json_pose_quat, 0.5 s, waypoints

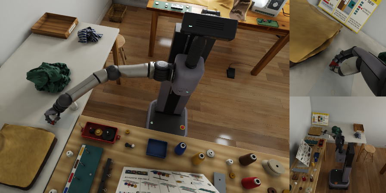R 417 -737 796, 34 -2 -94, -5 -100 0, 8, tips 13 30 104, 20 51 105, 5 51 105, -8 36 46. Base. Camera 761 -202 1728, -55 -3 -83, -14 99 6
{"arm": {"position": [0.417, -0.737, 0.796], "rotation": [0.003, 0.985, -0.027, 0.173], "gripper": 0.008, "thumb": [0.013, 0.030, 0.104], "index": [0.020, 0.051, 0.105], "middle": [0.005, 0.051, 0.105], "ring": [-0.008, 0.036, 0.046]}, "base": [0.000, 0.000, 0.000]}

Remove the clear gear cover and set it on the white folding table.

{"arm": {"position": [0.417, -0.736, 0.788], "gripper": 0.016, "thumb": [0.013, 0.025, 0.105], "index": [0.020, 0.056, 0.105], "middle": [0.005, 0.054, 0.105]}}
